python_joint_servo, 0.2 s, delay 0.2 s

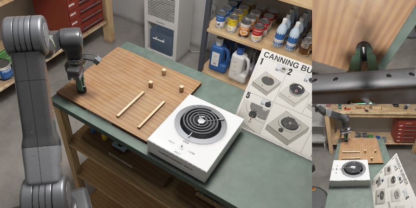R joints -77 41 76 0 63 105, 243 517 53, 0 0 -100, -46 -89 0, 11. Torso joints 446. Base. Camera 164 -563 964, 25 67 -70, 94 -34 1
arm.servo_j([-1.349, 0.713, 1.324, -0.001, 1.104, 1.830])
arm.gripper.move(0.011)
torso.move(0.446)
base.move(0.000, 0.000, 0.000)

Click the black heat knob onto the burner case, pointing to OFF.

arm.servo_j([-1.338, 0.621, 1.259, -0.001, 1.260, 1.796])
arm.gripper.move(0.000)
